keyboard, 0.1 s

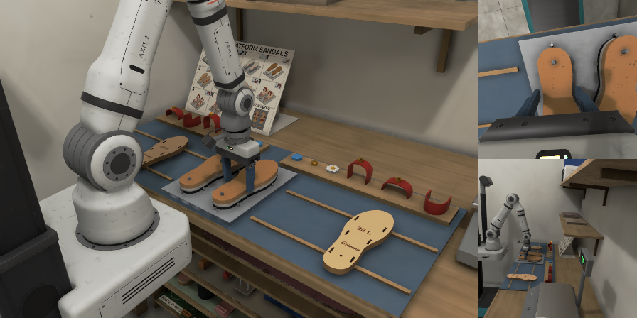R -20 570 931, 0 100 0, -72 0 69, 69. Base. Camera 1390, -2 48 88, 100 3 0

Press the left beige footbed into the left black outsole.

> d7 r7 s7
